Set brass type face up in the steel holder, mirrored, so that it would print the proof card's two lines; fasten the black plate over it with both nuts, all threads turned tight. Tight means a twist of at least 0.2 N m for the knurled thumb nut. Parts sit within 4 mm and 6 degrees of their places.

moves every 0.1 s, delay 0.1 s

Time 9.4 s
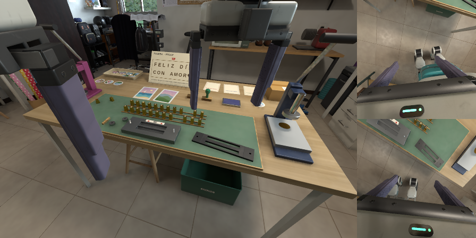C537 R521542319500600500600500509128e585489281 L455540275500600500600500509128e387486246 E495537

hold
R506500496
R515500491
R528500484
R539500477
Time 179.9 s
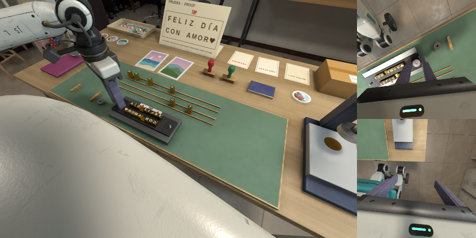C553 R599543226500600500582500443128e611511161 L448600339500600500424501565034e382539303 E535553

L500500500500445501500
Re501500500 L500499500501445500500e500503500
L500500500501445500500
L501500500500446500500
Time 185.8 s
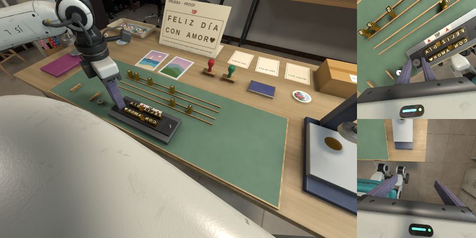C553 R596535226500600500582500443128e609503161 L446592339500600500572500431034e380532304 E535553

L500500500500447500500
L500500500500445500500
L500500500500445500500
L500500500500446500500
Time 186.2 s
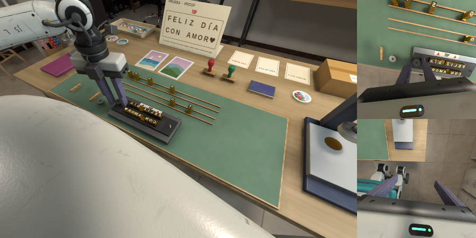C553 R596535226500600500582500443128e609503161 L446592339500600500600500495034e380532304 E535553

L500500500500446500500
L500500500500445500500
L500500500500445500500
L500500500500445500500e500502501
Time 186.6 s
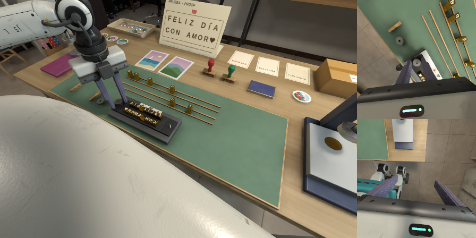C553 R596535226500600500582500443128e609503161 L446592339500600500571500570034e380531304 E535553

L500500500500445500500
L500499500500446500500
L500500500500446500500
L500500500500445500500
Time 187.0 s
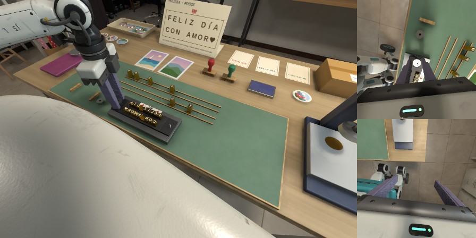C553 R596535226500600500582500443128e609503161 L446592339500600500497500600034e380531304 E535553

L500500500500445500500
L500500500500445500500
L501500500500446500500
Re500499500 L501500500500446500500e501503501
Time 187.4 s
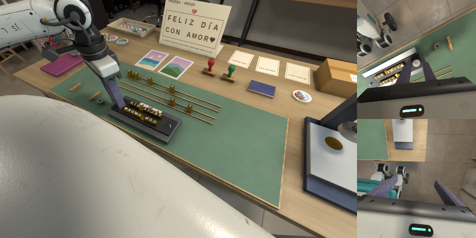C553 R596535226500600500582500443128e609503161 L446592339500600500424500565034e380531304 E535553

L500500500500445501500
L500500501500445501500
L499500500500445500500
L500500500501445500500
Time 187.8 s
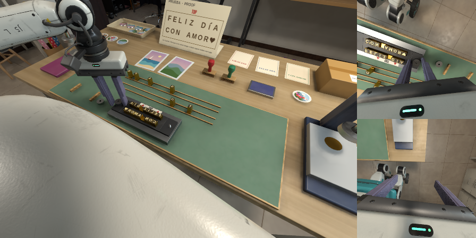C553 R596535227500600500582500443128e609503161 L446592339500600500402500478034e380532304 E535553

L500500500500446500500
L500500500500446500500
L500500500500445500500
L500500500500445500500
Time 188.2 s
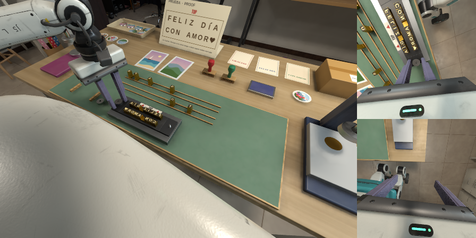C553 R596535226500600500582500443128e609503161 L446592339500600500441500419034e380531304 E535553

L500500500500445500500e501502502
L500500500500449500500
L500499500500469500500
L500500499499489500500
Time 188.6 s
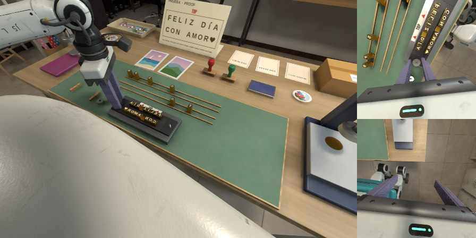C553 R596535226500600500582500443128e609503161 L446592339500600500516500401034e380531304 E535553

hold
L500500500500500500466
hold
hold
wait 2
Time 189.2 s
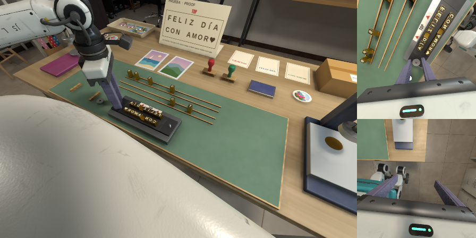C553 R596535226500600500582500443128e609503161 L446592339500600500518500402034e380531304 E535553

hold
L500500500500504500500
L500500500500523500500
L500500500500544500500
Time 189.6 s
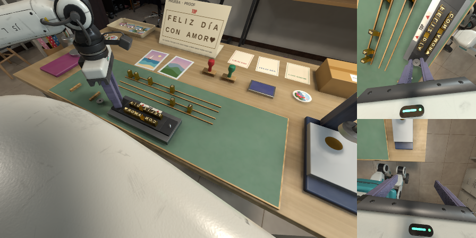C553 R596535226500600500582500443128e609503161 L446592339500600500511500401025e380531304 E535553

L500500500500553500500
L500500499500554500500
L500500499500555500500
L500500499500555500500
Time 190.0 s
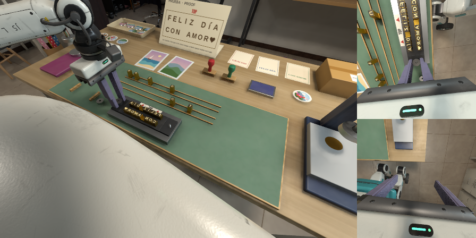C553 R596535226500600500582500443128e609503161 L446592339500600500438500422025e380531304 E535553

R500500500 L500500499500555500500e500503501
L500500499500555500500
L500500499500555500500
L499500499500555500500
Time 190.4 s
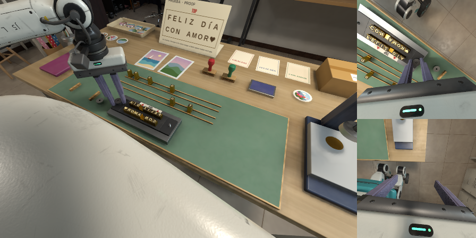C553 R596535227500600500582500443128e609503161 L446591339500600500401500483025e380531304 E535553

L499500499500555500500
L499500499500555501500
L499500499500554501500
L499500499500554501500
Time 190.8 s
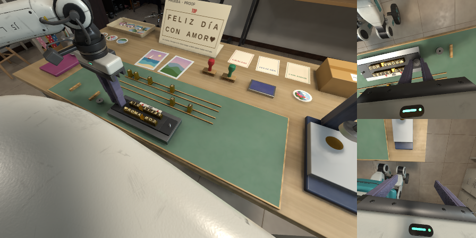C553 R596535227500600500582500443128e609503161 L446591339500600501421500562025e380530304 E535553

L499500499500555500500
L499500499500555500500
Re501500500 L498500499500555501500e500503501
L498500500500555501500
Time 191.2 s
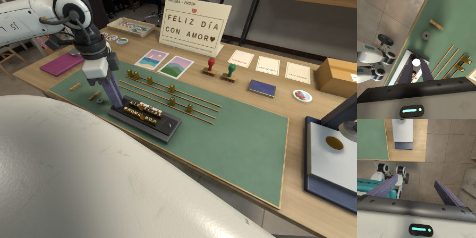C553 R596535227500600500582500443128e609503161 L447591339501600500502500600025e380531304 E535553

L499500500500555501500
L499500500500554501500
L499500500500554500500
L499500500500555500500
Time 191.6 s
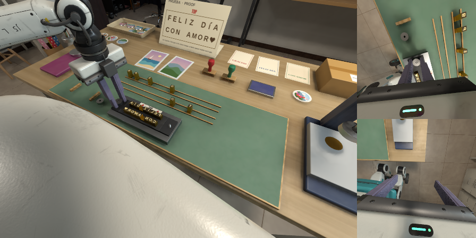C553 R596535227500600500582500443128e609503162 L446592339500600500568500573025e380531304 E535553

L499500500500555501500
L499500500500555500500
L499500500500555500500
L499500500500555500500
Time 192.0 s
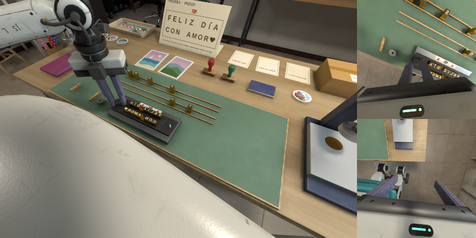C553 R596535227500600500582500443128e609503161 L446592339500600500599500489025e380531304 E535553

Re501500500 L500500500500555500500e501504501
L500500500500551500500
L500500500500532500500
hold
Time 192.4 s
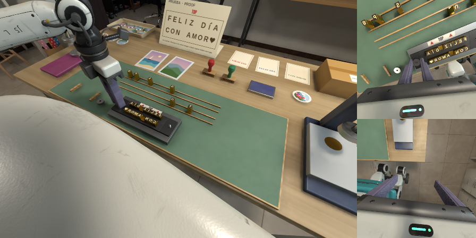C553 R596535227500600500582500443128e609504162 L446592339500600500569500427025e380532304 E535553

hold
L500500500
L500500500500500500510
L500500500500500500509
hold
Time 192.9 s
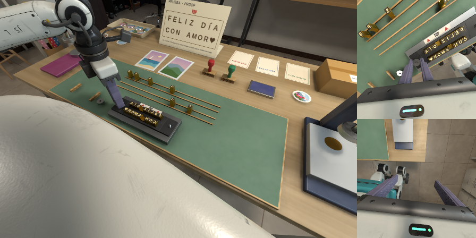C553 R596536227500600500582500443128e609504162 L446592339500600500561500421031e380532304 E535553

hold
L500500500500496500500
L500500500500477500500
L500500500500457500500
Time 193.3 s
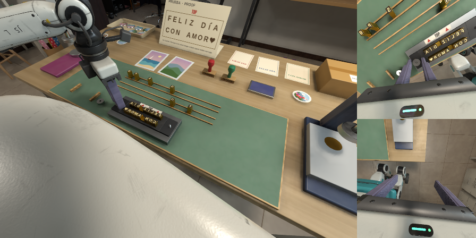C553 R596536227500600500582500443128e609504162 L446592339500600500567500425034e380532304 E535553

L500500500500447500500
L500500500500445500500
L500500500500445500500
L500500500500445500500
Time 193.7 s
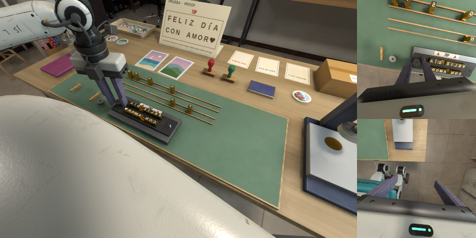C553 R596536227500600500582500443128e609504162 L446592339500600500600500505034e380532304 E535553

L500500500500445500500
L500500500500446500500
L500500500500446500500
L500500500500445500500e500502502
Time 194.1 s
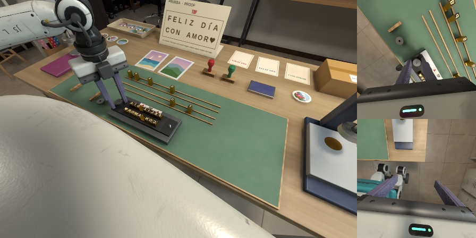C553 R596536227500600500582500443128e609504162 L446592339500600500564500577034e380531304 E535553

L501500500500445500500
L500499500500445500500
L500500500500445500500
L500500500500445500500
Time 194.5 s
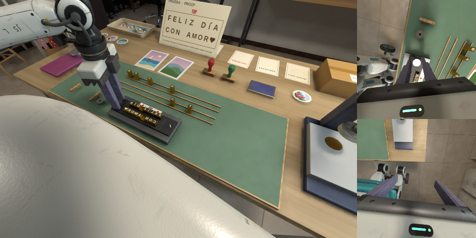C553 R596535227500600500582500443128e609503162 L446592339500600500497500600034e380531304 E535553

L500500500500446500500
L500500500500446500500
L500500500500445500500
L500500500500445500500e499503501
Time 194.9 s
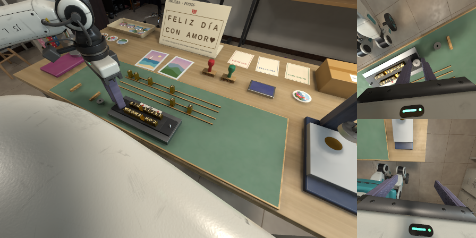C553 R596535227500600500582500443128e609503162 L446592339500600500424500565034e380531304 E535553

Re498497498 L500500500500445500500
L500499500500445500500
L500500500500445501500
L500501500500446501500e501503502
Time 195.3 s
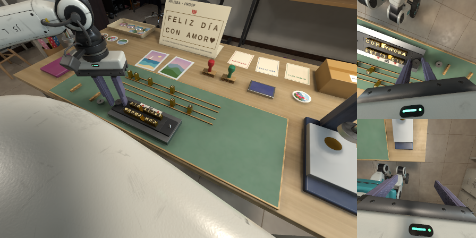C553 R596536227500600500582500443128e609503161 L446592339500600500403500477034e380531304 E535553

L500500500500446500500
L500499500501445500500
L500499500500445500500
L500500500500445500500
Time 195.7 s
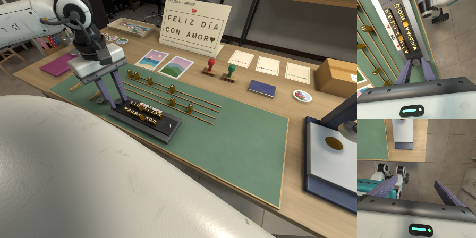C553 R596535226500600500582500443128e608502161 L446591339500600500450500413034e380531304 E535553

L500501500500445500500
L500500500500449500500
L500500500500468500500
hold
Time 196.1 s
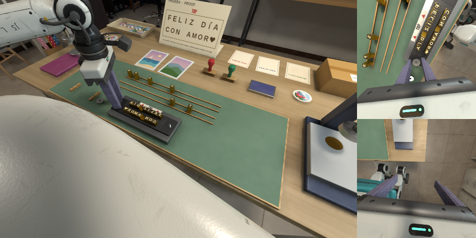C553 R596535227500600500582500443128e608503161 L446591339500600500517500401034e380530304 E535553

hold
L500500500500500500466
hold
hold
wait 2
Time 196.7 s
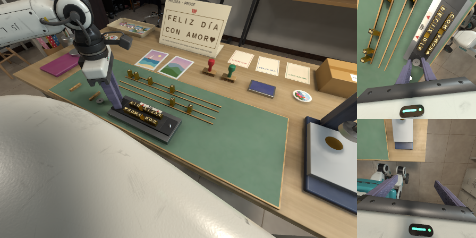C553 R596535227500600500582500443128e608503161 L446591339500600500518500402026e380530304 E535553

hold
L500500500499504500500
L500500500499522500500
L500500500500541500500
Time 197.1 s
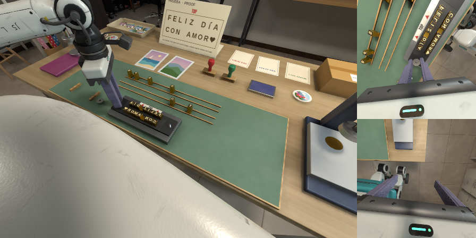C553 R596535227500600500582500443128e608503161 L446591339500600500512500401026e380530304 E535553

Re501500500 L500500500500550500500e500503500
L500500499500552500500
L500500499500552500500
L500500499500552500500
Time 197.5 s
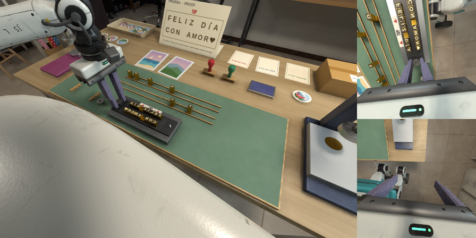C553 R596535227500600500582500443128e609503161 L446592339500600500434500425025e380531304 E535553

L500500499500552500500
L500500499500552500500
L500500499500552500500
L500500499500552500500
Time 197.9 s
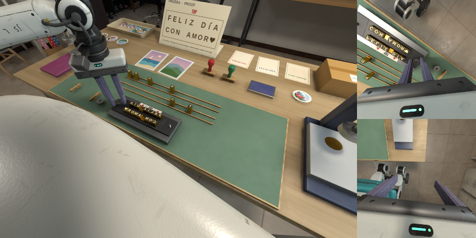C553 R596535227500600500582500443128e609503161 L446592339500600501401500484025e380531304 E535553

L499500499499552500500
L499500499499552500500
L499500499500552500500e499503500
L499500499500552500500
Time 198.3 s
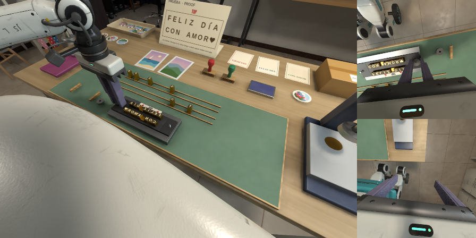C553 R596535227500600500582500443128e609503161 L446592339500600500419500559025e380531304 E535553

L499500499500552500500
L499500499500552501500
L499500500500552500500
L500500500500552500500
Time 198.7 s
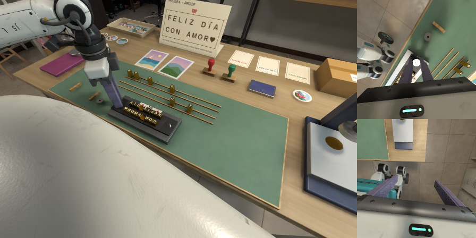C553 R596535227500600500582500443128e609503161 L446591339500600500485500599024e380531304 E535553

L500500500500552500500
L500500500500550501500
L500500500500491500500
hold
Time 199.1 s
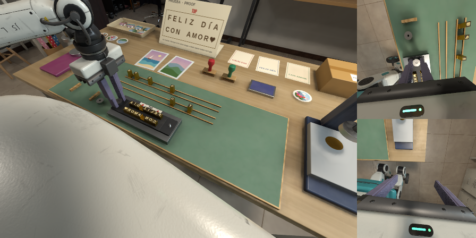C553 R596535227500600500582500443128e609503161 L446591339500600500535500594025e380531304 E535553

hold
hold
hold
L500500500500516500500
L500500500500530500500
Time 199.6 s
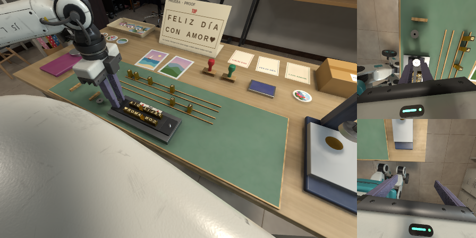C553 R596535227500600500582500443128e609503161 L446591339500600500525500597024e380530304 E535553

L500500500500524500500
hold
hold
hold
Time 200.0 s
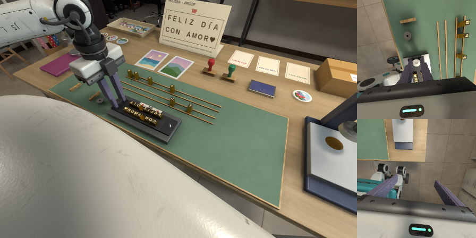C553 R596535227500600500582500443128e609503161 L446591339500600500551500586025e380530304 E535553

L500500500500502500512
hold
hold
hold
hold
